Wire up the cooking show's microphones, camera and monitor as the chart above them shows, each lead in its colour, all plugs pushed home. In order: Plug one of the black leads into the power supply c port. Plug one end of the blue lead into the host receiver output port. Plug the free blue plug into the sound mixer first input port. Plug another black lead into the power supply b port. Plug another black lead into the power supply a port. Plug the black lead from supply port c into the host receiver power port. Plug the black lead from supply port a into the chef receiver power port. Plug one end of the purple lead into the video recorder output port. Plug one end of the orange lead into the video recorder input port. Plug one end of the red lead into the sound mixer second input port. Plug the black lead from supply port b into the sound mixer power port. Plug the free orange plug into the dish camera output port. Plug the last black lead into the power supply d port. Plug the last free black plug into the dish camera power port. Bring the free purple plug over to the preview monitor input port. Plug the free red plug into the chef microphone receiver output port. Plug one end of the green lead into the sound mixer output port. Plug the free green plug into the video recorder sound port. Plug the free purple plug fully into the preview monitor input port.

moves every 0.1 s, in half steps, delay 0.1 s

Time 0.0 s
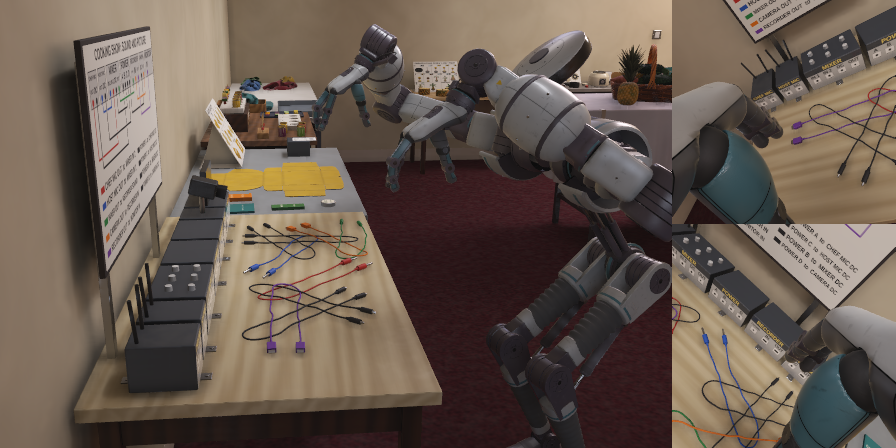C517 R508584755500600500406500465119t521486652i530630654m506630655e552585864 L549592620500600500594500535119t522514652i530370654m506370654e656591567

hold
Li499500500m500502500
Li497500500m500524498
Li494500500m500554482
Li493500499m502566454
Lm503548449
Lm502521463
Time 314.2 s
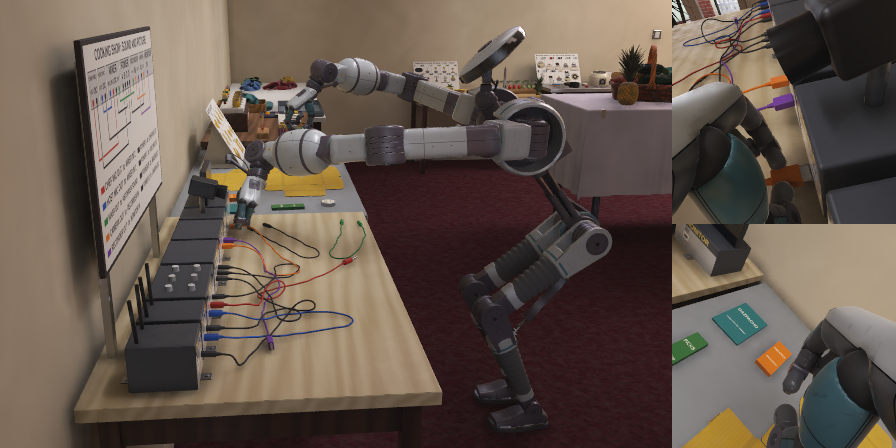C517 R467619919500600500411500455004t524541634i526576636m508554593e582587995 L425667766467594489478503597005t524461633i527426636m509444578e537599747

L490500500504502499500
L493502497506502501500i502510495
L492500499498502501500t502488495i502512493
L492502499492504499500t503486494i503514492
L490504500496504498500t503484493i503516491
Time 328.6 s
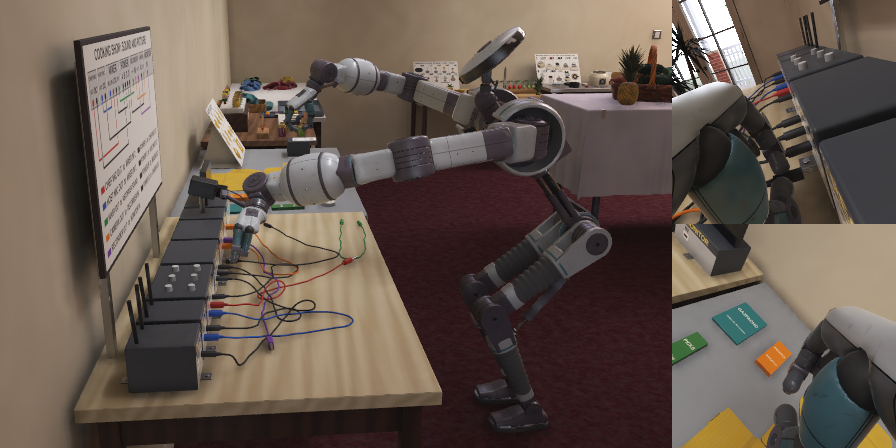C517 R467619919500600500411500455004t524541634i526576636m508554593e582586995 L434668690476589461483536592000t525457633i529432636m509444578e553602716

Lt501488494i501512493m500500499
Lt501492496i501508495
L498500501499500498500
L493498500499504496500m500500501
L487498499501506494500
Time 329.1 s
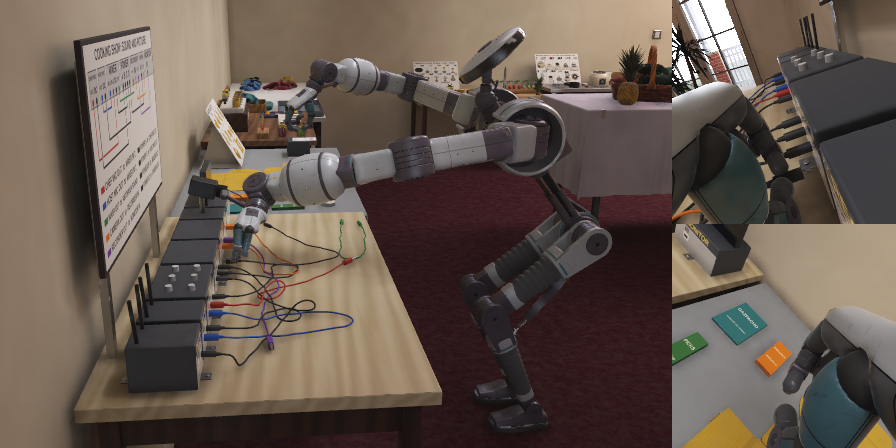C517 R467619919500600500411500455004t524541634i526576636m508554593e582586995 L434668690476589461484536592000t525457633i527432636m509444577e553602716

L486498498
L488500501
L492500499
L492500499500498500500
L493502500500496500500t502490496i502509495
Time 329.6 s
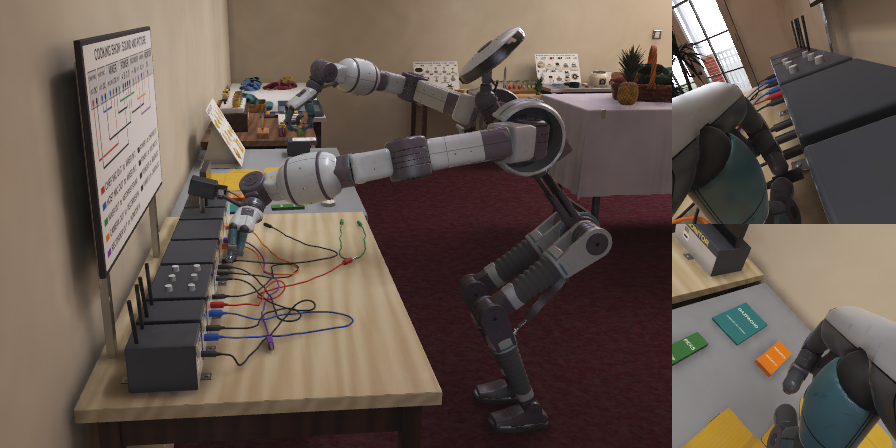C517 R467619919500600500411500455004t524541634i526576636m508554593e582586995 L431667689478590462487536592000t525457633i527432636m509444578e551603719

L491502501500496500500t502488494i502511493
L491504501500496500500t503486493i503513492
L490504500500496500500t503484492i503515491
L492504499500496500500t503482491i503517489
L490502500t503481490i503519488
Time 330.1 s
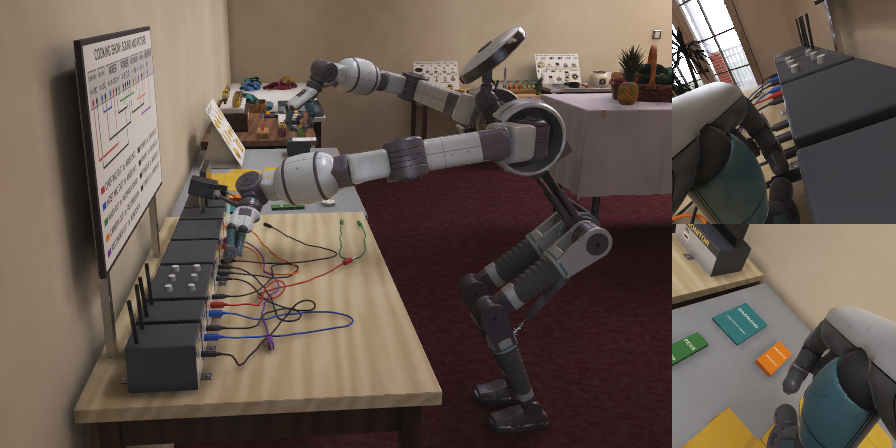C517 R468619919500600500411500455004t524541634i526576636m508554593e582586995 L431667689479590461483536592000t524457633i528432636m509444578e549604722

L490502500500498500500t504481490
L488502501
L488502501
L488502501
L487502499
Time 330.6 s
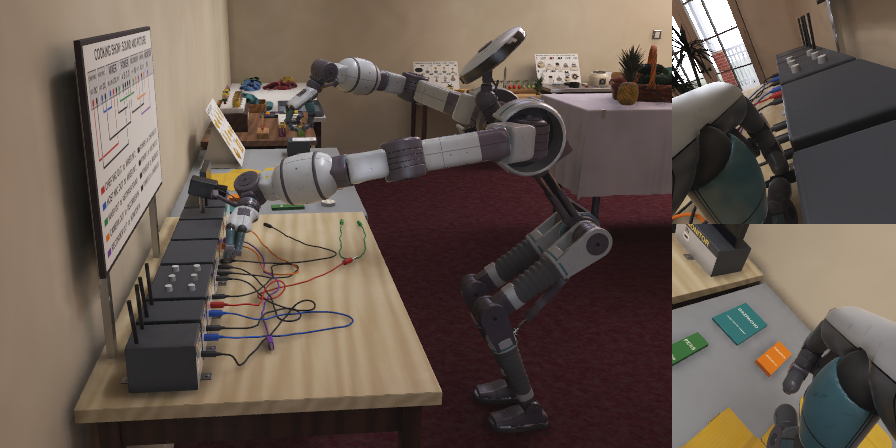C517 R468619919500600500411500455004t524541634i526576636m508554593e582586995 L430667689479590461482536592000t523457633i528432636m509444578e548605724

hold
L490502500
hold
L491502501
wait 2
L498500501
